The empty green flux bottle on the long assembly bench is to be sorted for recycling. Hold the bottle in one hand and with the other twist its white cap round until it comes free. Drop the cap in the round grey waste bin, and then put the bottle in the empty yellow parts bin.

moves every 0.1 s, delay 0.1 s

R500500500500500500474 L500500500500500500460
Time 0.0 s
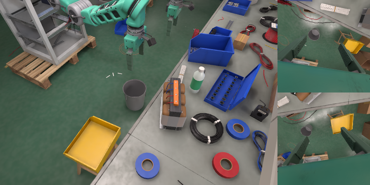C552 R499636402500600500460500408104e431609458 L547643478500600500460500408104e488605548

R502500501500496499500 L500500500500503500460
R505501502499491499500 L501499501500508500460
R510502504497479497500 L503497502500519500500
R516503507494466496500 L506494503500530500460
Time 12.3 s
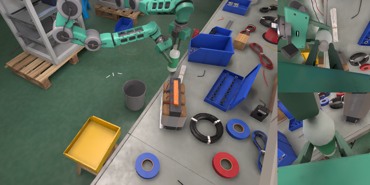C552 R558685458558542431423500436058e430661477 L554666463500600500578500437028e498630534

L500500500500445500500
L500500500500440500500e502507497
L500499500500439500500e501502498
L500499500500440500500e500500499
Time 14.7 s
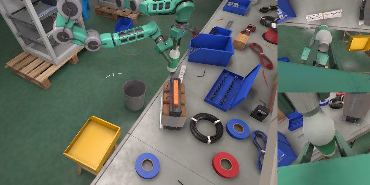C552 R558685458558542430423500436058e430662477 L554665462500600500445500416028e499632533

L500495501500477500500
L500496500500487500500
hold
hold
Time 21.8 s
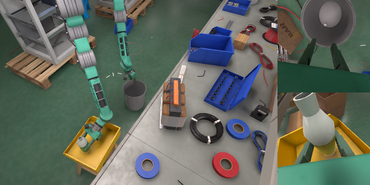C552 R411779357441542431424500565058e422680455 L486820539523597508431511571046e460682588

hold
R500501500
R500504500
R500505500
R500506500
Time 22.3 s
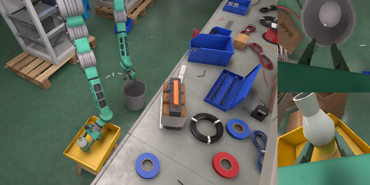C552 R411780357441542431424500565058e423680454 L486820540523597508431510571046e460682588

R500506500
R500500501
hold
hold
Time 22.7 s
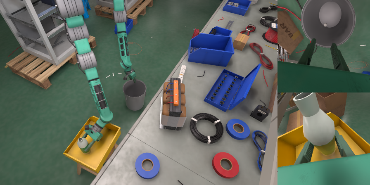C552 R411781356441542431424500565058e423680454 L486820539523597508431511571046e460682588

hold
hold
hold
R500500500500500500530
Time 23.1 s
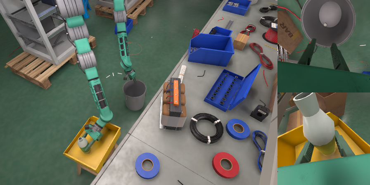C552 R411781357441542431424500565058e423680454 L486820539523597508431511571046e460682588

hold
hold
hold
hold
hold
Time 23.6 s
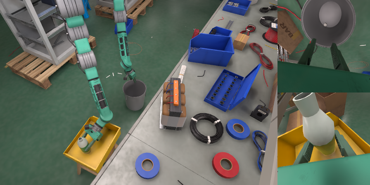C552 R411781357441542431424500565069e423680454 L486820539523597508431510571046e460682588

hold
hold
R500499500
R502495501 L501497500
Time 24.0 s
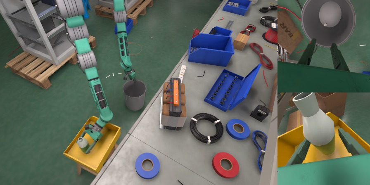C552 R411781357441542431424500565088e423680454 L486820539523597508431510571046e460682588

R503489504 L503493499
R507477508 L505487498
R510466513 L508481497
R516457518 L510475496
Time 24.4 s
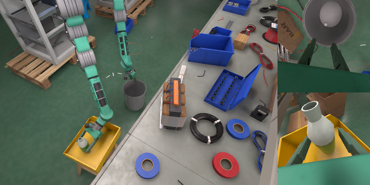C552 R413774359441543431424500565088e419679463 L488817539523597508431511571046e459681591

R520453522 L512470494
R524452526 L513469494
R525455527 L513470494
R522464525 L510475496
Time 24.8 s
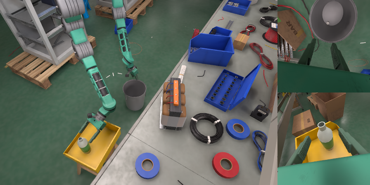C552 R421756368442543431424500564088e412673476 L492805537523597508431510571046e456677596

R517472520 L508480496
R511482513 L505488497
R506491506 L503494498
R502497501
